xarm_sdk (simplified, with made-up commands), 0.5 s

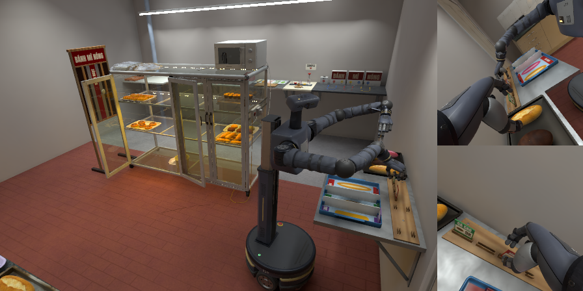R 613 83 113, 7 12 -99, 99 14 8, 24, tips 15 28 124, 23 66 125, 7 66 125, -10 40 66, -21 39 59. L 487 392 232, 4 -25 -97, -14 96 -26, 68, tips 15 -5 124, 24 -88 126, 6 -88 125, -10 -40 66, -21 -39 60. Base. Camera 564 -1518 959, -53 73 -42, 82 57 -5
right.set_servo_cartesian([613.1, 82.5, 112.6, 175.1, -6.4, 98.6])
right.set_gripper_position(208)
right.move_thumb(15.1, 27.6, 124.2)
right.move_index(23.4, 66.0, 125.3)
right.move_middle(6.8, 66.4, 125.0)
right.move_ring(-9.8, 40.1, 66.1)
right.move_little(-21.0, 39.0, 59.4)
left.set_servo_cartesian([486.5, 391.7, 231.6, -165.2, 0.1, -171.6])
left.set_gripper_position(599)
left.move_thumb(15.1, -5.5, 124.4)
left.move_index(23.7, -87.8, 125.6)
left.move_middle(5.8, -88.4, 125.3)
left.move_ring(-9.8, -40.2, 66.4)
left.move_little(-20.9, -38.8, 59.7)
base.move(0.0, 0.0, 0.0)

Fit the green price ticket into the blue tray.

right.set_servo_cartesian([618.1, 191.2, 109.4, 175.0, -8.5, 97.2])
right.set_gripper_position(206)
right.move_thumb(15.1, 27.4, 123.9)
right.move_index(23.3, 66.0, 125.3)
right.move_ring(-9.9, 40.2, 65.8)
right.move_little(-21.5, 39.1, 59.0)
left.set_servo_cartesian([486.3, 391.8, 231.3, -165.1, 0.1, -171.6])
left.move_thumb(15.3, -5.0, 124.3)
left.move_index(23.8, -87.1, 125.6)
left.move_middle(5.8, -87.8, 125.3)
left.move_ring(-9.9, -39.5, 65.9)
left.move_little(-21.4, -38.7, 59.5)
